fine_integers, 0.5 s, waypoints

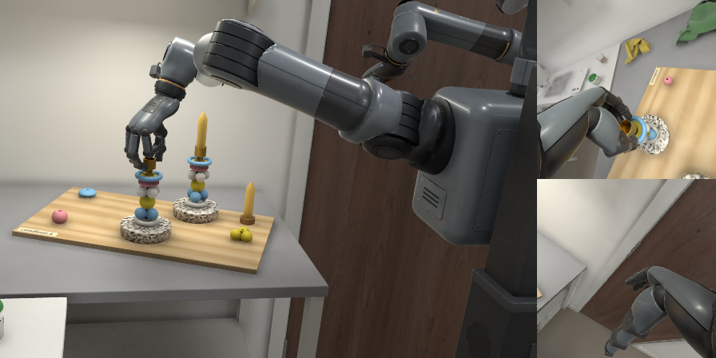R 498 86 1091, 0 0 -100, 100 0 0, 96, tips 17 -13 122, 29 106 123, 6 107 125, -18 107 121. L 408 599 982, 11 -17 -98, 60 -78 20, 31, tips 17 -23 123, 26 -70 125, 6 -70 124, -13 -40 67. Base. Camera -884 686 1382, 92 -25 -31, -22 -97 11
49824,8644,109088,-22214,-22214,9,9600,1684,-1273,12193,2906,10597,12349,560,10701,12461,-1797,10681,12108,40802,59919,98248,27895,9423,725,3064,1718,-2300,12337,2560,-6990,12488,560,-7038,12414,-1312,-4040,6676,0,0,0

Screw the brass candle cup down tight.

49796,8670,109111,-22220,-22211,-1,9600,1682,-1267,12195,2905,10594,12350,560,10697,12462,-1797,10676,12109,40754,59848,98017,29188,2991,133,2221,1723,-2735,12341,2491,-6709,12484,560,-6867,12413,-1314,-4040,6686,4,0,-9
